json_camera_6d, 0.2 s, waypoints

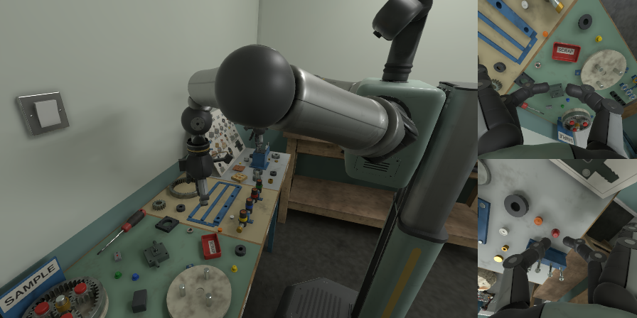R 120 -84 1405, -2 91 42, -25 -42 87, 19, tips 0 -20 144, 23 100 131, 0 17 146, -23 98 133. L -109 116 652, -2 91 40, 33 39 -86, 23, tips 0 22 129, 23 -103 129, 0 -20 131, -23 -101 131. Base. Camera 553, 3 -91 -42
{"right": {"position": [0.120, -0.084, 1.405], "rotation": [-0.967, 0.089, -0.237, -0.252, -0.416, 0.874], "gripper": 0.019, "thumb": [0.000, -0.020, 0.144], "index": [0.023, 0.100, 0.131], "middle": [0.000, 0.017, 0.146], "ring": [-0.023, 0.098, 0.133]}, "left": {"position": [-0.109, 0.116, 0.652], "rotation": [0.944, -0.115, 0.308, 0.328, 0.389, -0.861], "gripper": 0.023, "thumb": [0.000, 0.022, 0.129], "index": [0.023, -0.103, 0.129], "middle": [0.000, -0.020, 0.131], "ring": [-0.023, -0.101, 0.131]}, "base": [0.000, 0.000, 0.000]}

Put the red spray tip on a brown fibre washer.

{"right": {"position": [0.120, -0.078, 1.408], "rotation": [-0.977, 0.068, -0.200, -0.210, -0.421, 0.883], "gripper": 0.020, "thumb": [0.000, -0.019, 0.144], "index": [0.023, 0.103, 0.128], "middle": [0.000, 0.018, 0.147], "ring": [-0.023, 0.100, 0.131]}, "left": {"position": [-0.109, 0.116, 0.652], "rotation": [0.944, -0.115, 0.308, 0.328, 0.389, -0.861], "gripper": 0.023, "thumb": [0.000, 0.022, 0.129], "index": [0.023, -0.102, 0.129], "middle": [0.000, -0.020, 0.131], "ring": [-0.023, -0.103, 0.129]}, "base": [0.000, 0.001, 0.000]}
